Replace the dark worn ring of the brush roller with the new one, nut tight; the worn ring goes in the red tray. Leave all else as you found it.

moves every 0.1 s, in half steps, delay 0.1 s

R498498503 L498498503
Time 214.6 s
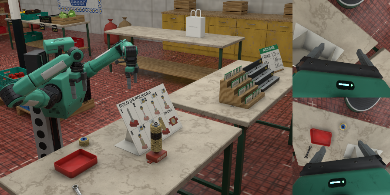C521 R406647648499600500526500597110e329633618 L470663727500600500526500597110e452622818

R498494503 L498494503
R499484502e503486499 L498484503e500488496
R499470502e503470499 L499470502e502472497
R498456503e503456499 L498456503e502460497
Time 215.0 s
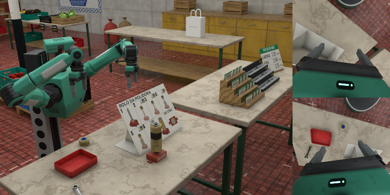C521 R406645648499600500526500597110e329632618 L470661727500600500526500597110e451621818

R498446503e503452502 L498448503e500456496
R498444503e503450502 L498444503e499456495
R498446503e503452502 L499446502e499456495
R498452503e503456499 L499454502e500458496
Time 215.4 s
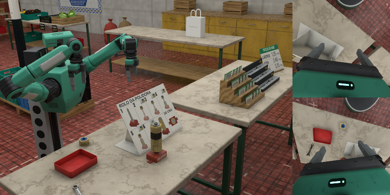C521 R406635648499600500526500597110e329623618 L470650728500600500526500597110e451611817

R499456502e503458499 L499458502e502460497
R499456502e503456499 L498456503e502460497
R498454503e502454501 L498452503e500458496
R498456503e502456501 L498456503e500458496
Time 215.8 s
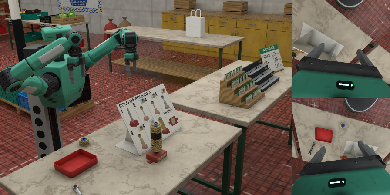C521 R406625648499600500526500597110e329613618 L470641727500600500526500597110e451602817

R498456503e503458499 L498456503e500460496
R498456503e503458499 L499458502e502462497
R498460503e501460498 L499460502e502462497
R498470503e499464497 L498470503e504466498
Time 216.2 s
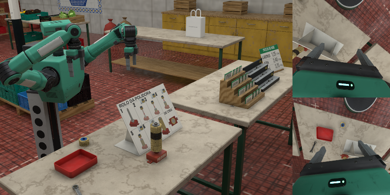C521 R406616648499600500526500597110e329604619 L470632727500600500526500597110e451593817

R499484502 L498482503e503480499
L498494503
hold
R498496503
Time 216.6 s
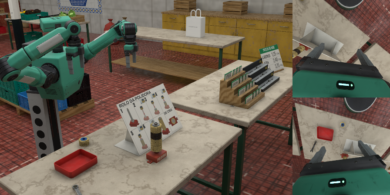C521 R406614648499600500526500597110e329600618 L470629727500600500526500597110e452588818

hold
hold
B501497499
B503489498
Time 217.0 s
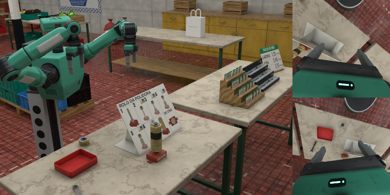C521 R406614648499600500526500597110e329600618 L470629727500600500526500597110e452588818

B507478496
B510468494
B513459492
B515450491
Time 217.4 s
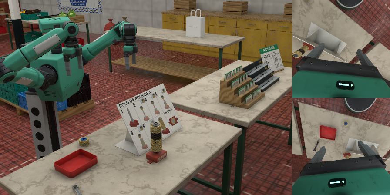C521 R405614637499600500527500596110e327600610 L470629715500600500527500596110e452588808

B517443490
B519439488
B520436487
B520433487
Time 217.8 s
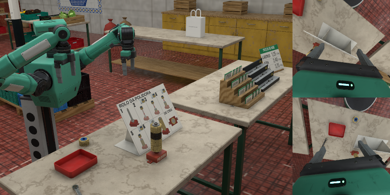C521 R401614609499600500530500595110e323600586 L469629685500600500531500595110e454588780

B520433488
B520435488
R497496505 B519438488
B517443489
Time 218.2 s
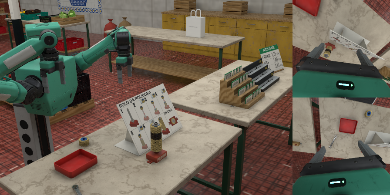C521 R396614578499600501534500594110e317600558 L466629651500600500534500594110e455588747

B515450490
B512459492
B510468494
B507478496
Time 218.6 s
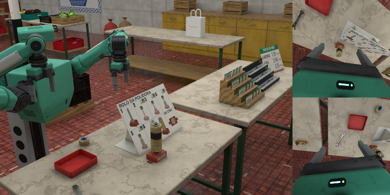C521 R391614555499600501536500593110e312599536 L463629627500600500536500593110e455588722

B504488497
hold
hold
hold
